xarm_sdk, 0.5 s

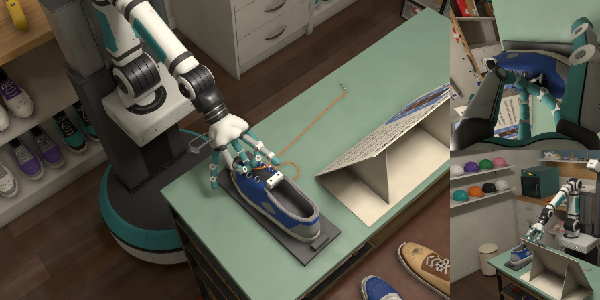R 579 -3 104, 74 -2 -67, -33 86 -39, 2, tips 0 -8 134, 101 -33 138, 6 9 134, -6 6 134, -101 -33 139. Base. Camera 1087 -420 1114, -48 33 -81, 66 75 -8
arm.set_servo_cartesian([579.1, -3.5, 103.6, -150.1, 39.1, -139.2])
arm.set_gripper_position(11)
arm.move_thumb(0.0, -7.9, 133.6)
arm.move_index(101.1, -32.7, 138.0)
arm.move_middle(6.4, 8.6, 134.1)
arm.move_ring(-5.9, 6.1, 133.9)
arm.move_little(-101.2, -32.6, 138.7)
base.move(0.0, 0.0, 0.0)

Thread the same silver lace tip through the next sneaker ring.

arm.set_servo_cartesian([571.9, -10.3, 92.9, -152.0, 35.9, -144.4])
arm.set_gripper_position(0)
arm.move_thumb(0.0, -4.1, 131.4)
arm.move_index(101.2, -32.8, 138.0)
arm.move_middle(2.9, 4.4, 130.6)
arm.move_ring(-2.3, 3.3, 130.8)
arm.move_little(-101.2, -32.6, 138.2)
base.move(0.0, 0.1, 0.0)
